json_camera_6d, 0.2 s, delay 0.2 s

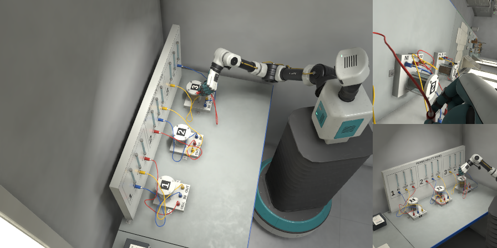R 75 -173 1918, -76 43 50, 26 89 -37, 2, tips 15 36 124, 16 60 126, 7 45 62, -10 43 56, -22 42 51. Base. Camera 1762, -1 -53 -85
{"arm": {"position": [0.075, -0.173, 1.918], "rotation": [0.601, 0.152, 0.784, 0.258, 0.892, -0.371], "gripper": 0.002, "thumb": [0.015, 0.036, 0.124], "index": [0.016, 0.060, 0.126], "middle": [0.007, 0.045, 0.062], "ring": [-0.010, 0.043, 0.056], "little": [-0.022, 0.042, 0.051]}, "base": [0.000, 0.000, 0.000]}

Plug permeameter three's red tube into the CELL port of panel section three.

{"arm": {"position": [0.027, -0.256, 1.955], "rotation": [0.619, 0.271, 0.737, -0.086, 0.956, -0.279], "gripper": 0.000, "thumb": [0.017, 0.052, 0.118], "index": [0.018, 0.043, 0.119], "middle": [0.007, 0.045, 0.063], "ring": [-0.011, 0.042, 0.056], "little": [-0.022, 0.042, 0.051]}, "base": [0.000, 0.000, 0.000]}
